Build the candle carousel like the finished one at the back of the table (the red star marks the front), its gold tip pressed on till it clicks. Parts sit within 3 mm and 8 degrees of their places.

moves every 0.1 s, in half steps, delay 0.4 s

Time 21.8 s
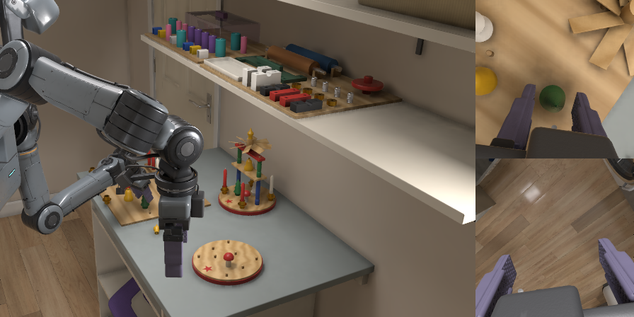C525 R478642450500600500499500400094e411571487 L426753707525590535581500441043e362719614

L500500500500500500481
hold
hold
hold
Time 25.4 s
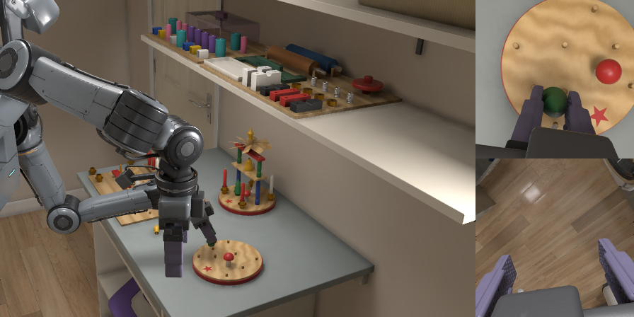C525 R478642450500600500499500400094e411571487 L493744625543590507512502401027e381715611

hold
L500512500
L500522500
L499522501
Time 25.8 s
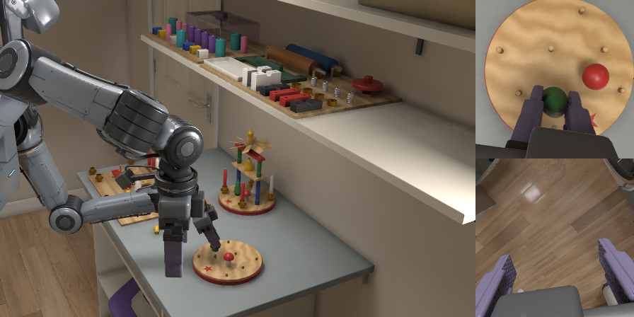C525 R478642450500600500499500400094e411571487 L495745622543590506511501401027e383714609

L500518500
L501514501
L500512500
L500512500
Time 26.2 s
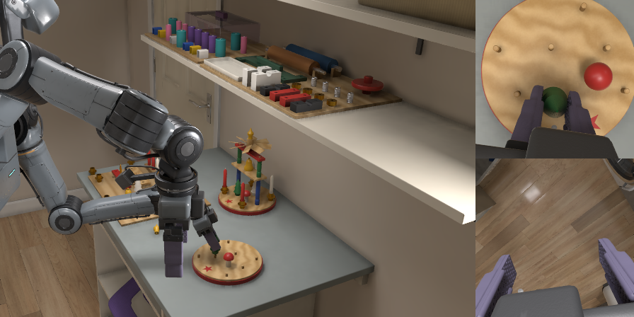C525 R478642450500600500499500400094e411571487 L495748622543590505511501401027e382715609

L500512500
hold
L500502500
hold
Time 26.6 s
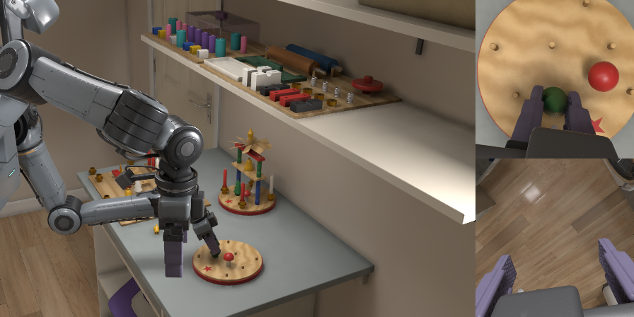C525 R478642450500600500499500400094e410571487 L495752622543590505511501401027e382715609

hold
L500500500500500500514
hold
hold
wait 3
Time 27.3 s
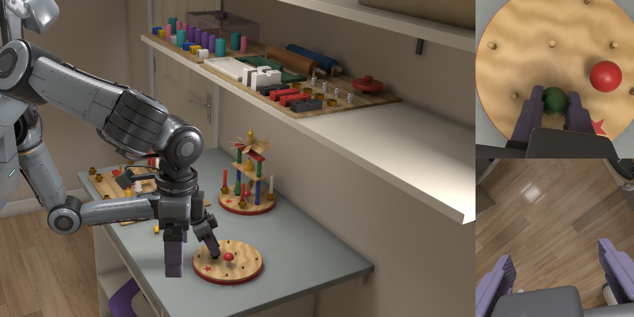C525 R478642450500600500499500400094e411571487 L495753622543590505511501401027e382715609

L500488500
L500468500
L500448500
L500432500
L492434509500498500496
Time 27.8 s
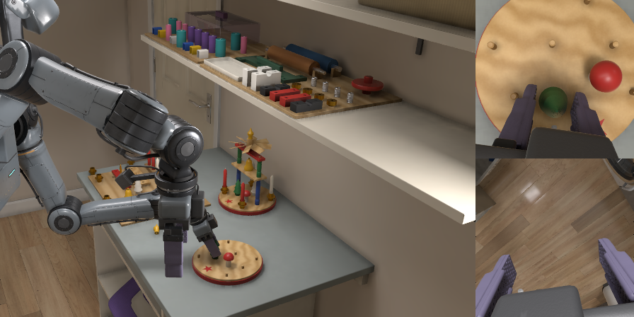C525 R478642450500600500499500400094e411571487 L495753622543590505511501401041e382715609

L474450525
L450468544501492501500
L432482560503486500500
L421492571501478501500
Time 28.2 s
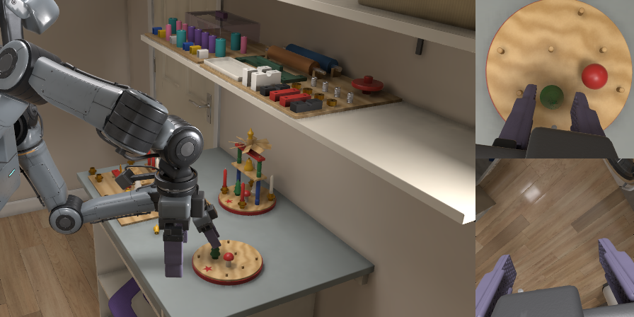C525 R478642450500600500499500400094e411571487 L495742622543590505511501401041e383714609

L417500573499470501500
L420502573497466500500
L420506573496464499500
L420508573496462499500
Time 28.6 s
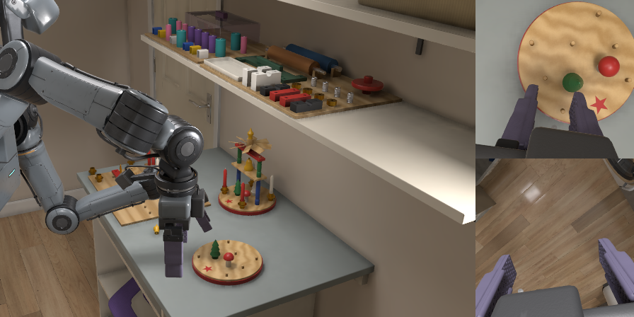C525 R478642450500600500499500400094e410571487 L485734631543590509517502402037e377716611

L420508570499462499500
L421506571499462499500
L420506573499462499500
L420508570499462501500
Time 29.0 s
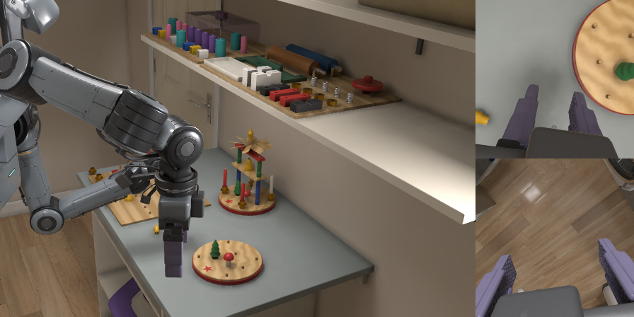C525 R478642450500600500499500400094e411571487 L467734648540590517541499409037e364718614

L418508572499464501500
L420506573500464500500
L420506570500462500500
L418508572500462500500
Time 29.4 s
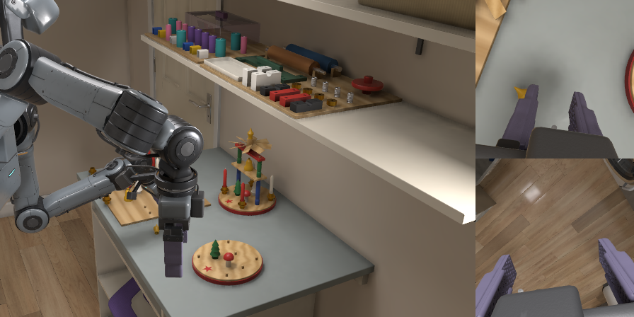C525 R478642450500600500499500400094e410571487 L451735662536590526563497423037e352719617

L420508570500462500500
L418508569500462500500
L417508570501462499500
L417512570501464499500
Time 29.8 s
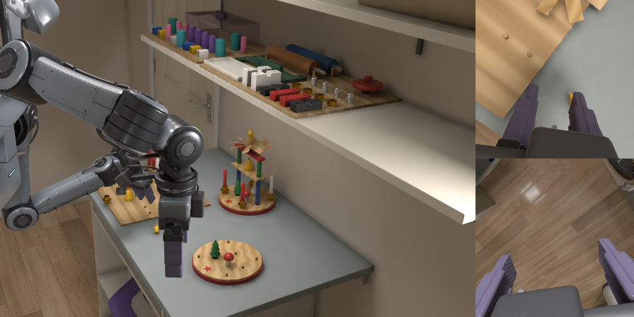C525 R478642450500600500499500400094e410571487 L430737679526590535585496447037e343718618

L417516570501468501500
L421518569502476504500
L430520563500484506500
L443522548500490506500
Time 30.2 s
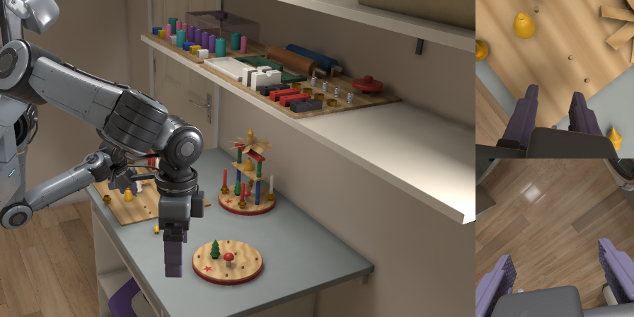C525 R478642450500600500499500400094e411571487 L412739695515590540596495474037e338717618

L461520532502494504500
L478514518
L490506507501500501500
L499500501
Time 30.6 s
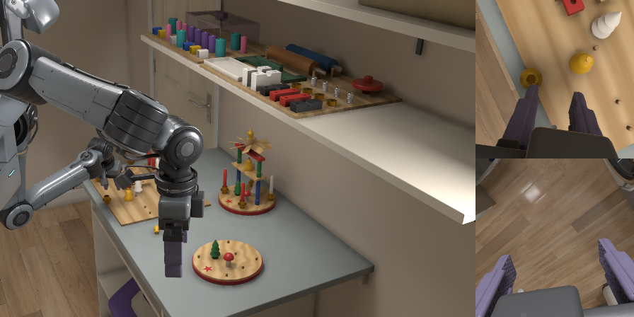C525 R478642450500600500499500400094e411571487 L395743710506590543600497492037e339717618

hold
hold
hold
L500516500
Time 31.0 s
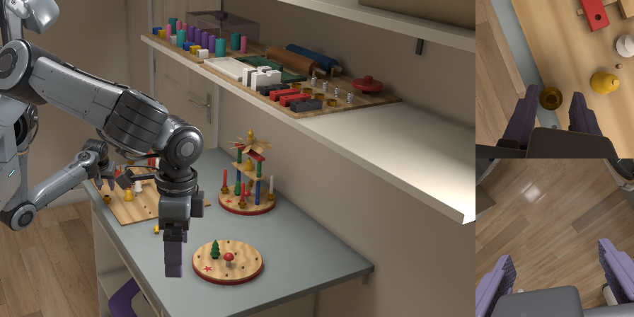C525 R478642450500600500499500400094e410571487 L389746715503590543600499495037e341717617

L500530503
L499536501
L500532500
L500528500
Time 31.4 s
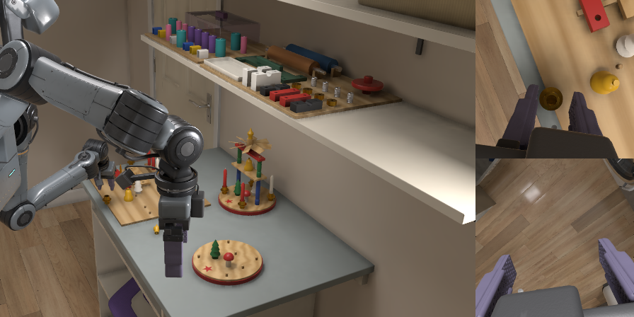C525 R478642450500600500499500400094e411571487 L389746715503590543600500495037e340717618

L500522500
L500512500
hold
hold
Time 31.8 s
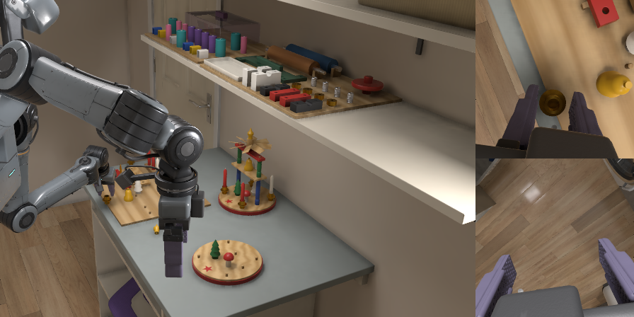C525 R478642450500600500499500400094e411571487 L389753715503590543600500495037e342718615

L500498500499500501480
hold
hold
hold
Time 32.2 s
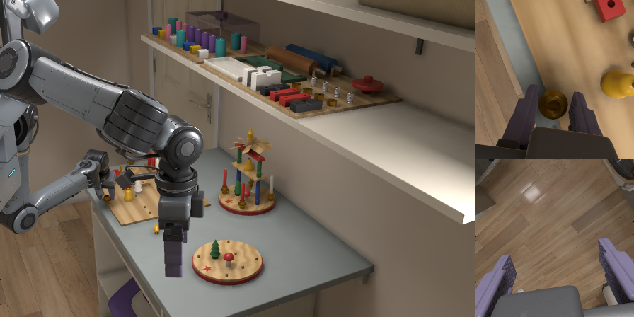C525 R478642450500600500499500400094e411571487 L389756715503590543600500495037e343718614

hold
hold
hold
hold
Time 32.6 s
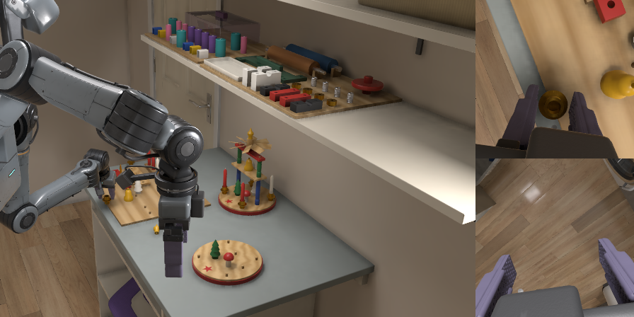C525 R478642450500600500499500400094e411571487 L389756715502590543600500495037e343718615

L500500500500500500496
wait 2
L500484500
L503466500
L513456493501500499500
L528456482500502497500
L551464466498508496500
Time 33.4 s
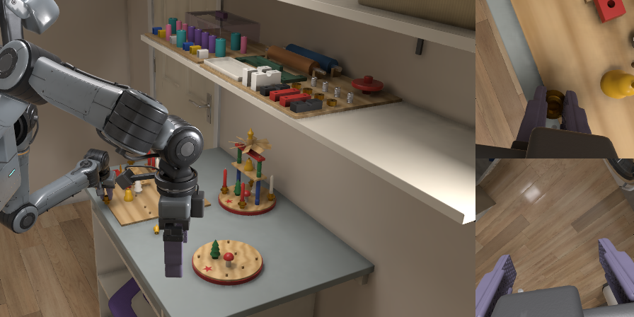C525 R478642450500600500499500400094e411571487 L389756715502590543600500495020e343718615

L574472454498512493500
L585482445498516493500
L588488442498520496500
L589492441500526497500
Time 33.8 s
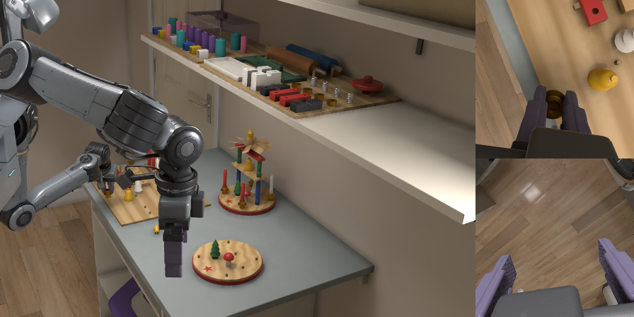C525 R478642450500600500499500400094e411571487 L392747713503590543600499494020e340717618

L590494442499530499500
L592498441499532499500
L592498441499532499500
L587498440499532499500
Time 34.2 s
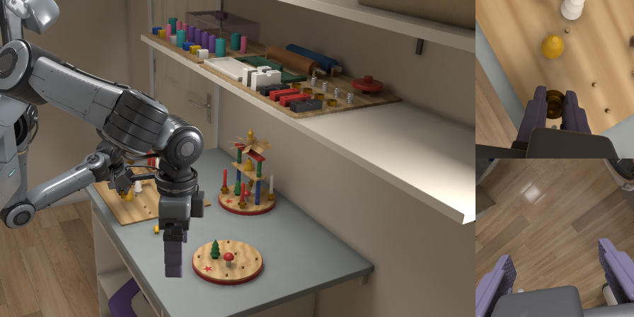C525 R478642450500600500499500400094e411571487 L409743701512590541598495482020e340717620

L589496441499532499500
L590498440500532500500
L589498441500532500500
L587496440500532500500
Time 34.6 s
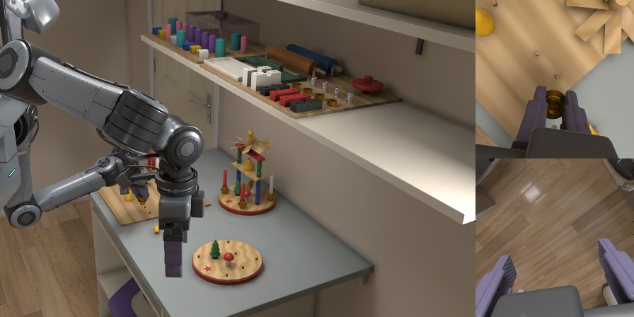C525 R478642450500600500499500400094e411571487 L430742688522590537591495460020e346718621

L589496438500532500500
L587498440500530500500
L586498441500530500500
L587498440501532501500
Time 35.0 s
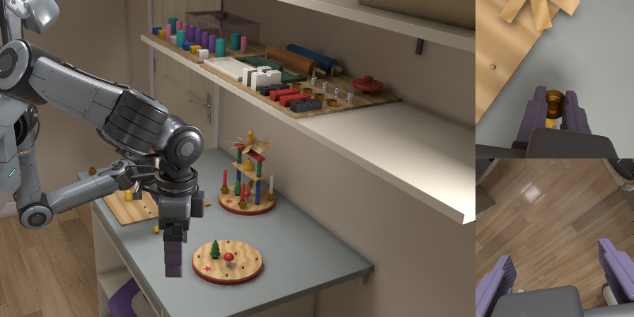C525 R478642450500600500499500400094e411571487 L449741675530590531579495439020e356718621

L587496440503532500500
L586496441503532500500
L586498441503530500500
L587498440504530501500
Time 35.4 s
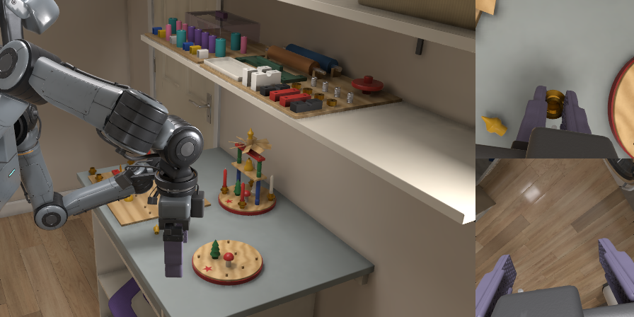C525 R478642450500600500499500400094e411571487 L467741663535590524564495424020e368717619

L587496440504530501500
L586498441503530500500
L586502441503528500500
L585506440503522500500
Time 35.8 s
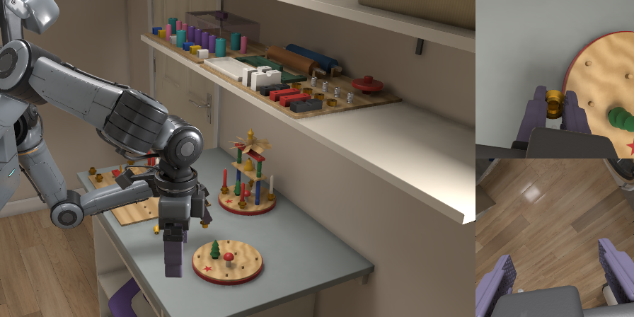C525 R478642450500600500499500400094e411571487 L489740648540590516541498409020e382714617

L583508441501518499500
L576512448499514499500
L564516456497508500500
L547518468
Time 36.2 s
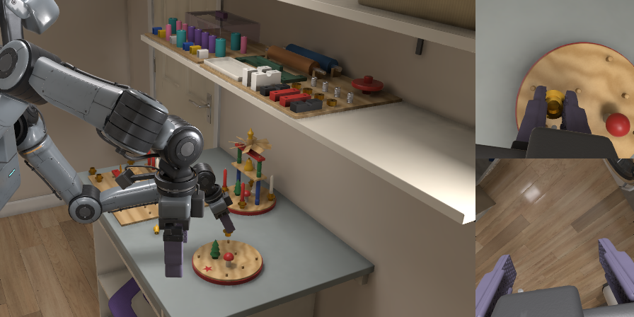C525 R478642450500600500499500400094e411571487 L508740635542590509520501402020e397707615

L531516479
L514510491499500499500
hold
hold
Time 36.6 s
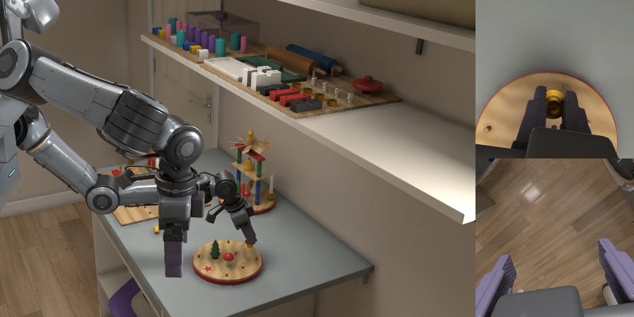C525 R478642450500600500499500400094e411571487 L525743623543590505509501400020e412697612

L497512500501500501500
L499522499503500500500
L499522499503500500500
L500516500
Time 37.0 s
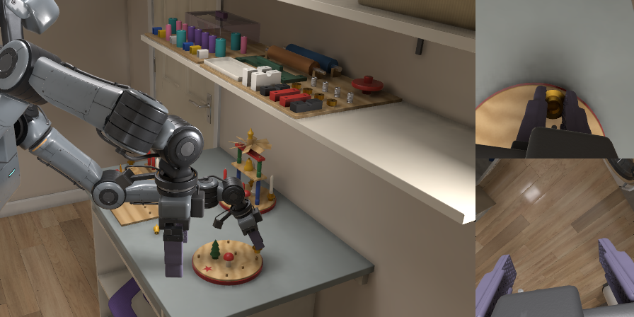C525 R478642450500600500499500400094e411571487 L529745621543590504508500400020e415693611

L501512501
L500512500
L500512500
L500512500
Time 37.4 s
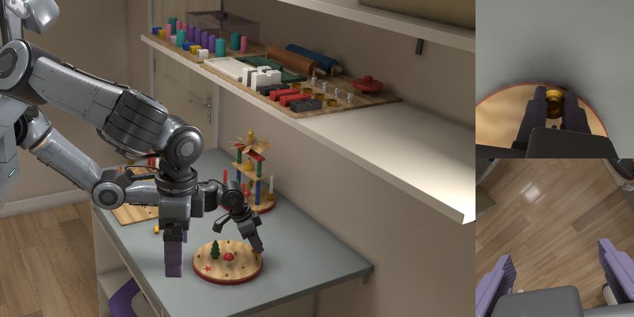C525 R478642450500600500499500400094e411571487 L529748620543590505508501400020e415693611

L500506500
hold
hold
L500500500500500500513
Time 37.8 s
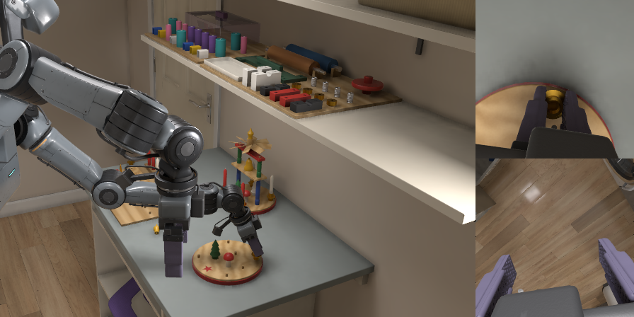C525 R478642450500600500499500400094e411571487 L529752620543590505508502400020e416693611

hold
hold
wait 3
L500490500
L500472500
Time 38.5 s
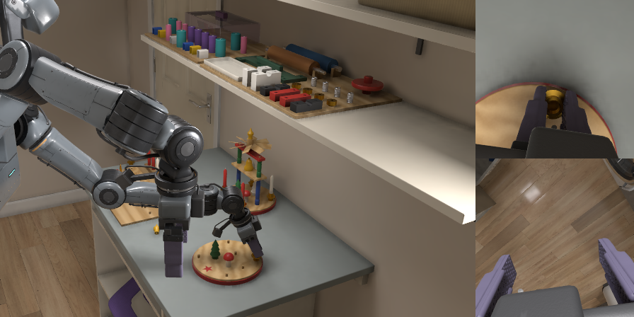C525 R478642450500600500499500400094e411571487 L529753620543590505508502400020e416693611

L492460509500500500511
L477458525
L456464544501496501500
L439472561501492501500
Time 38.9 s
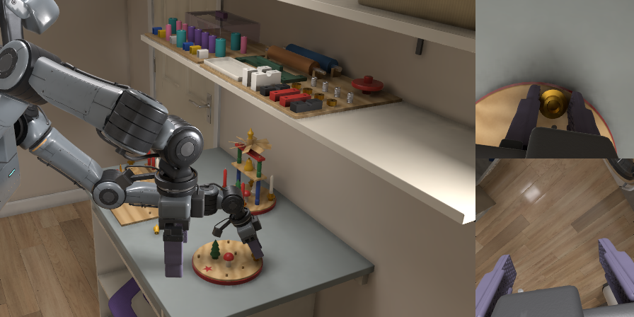C525 R478642450500600500499500400094e411571487 L529752620543590505508502400033e416693611

L428480573500486500500
L426486576500484500500
L424490574500480500500
L426494576497478500500
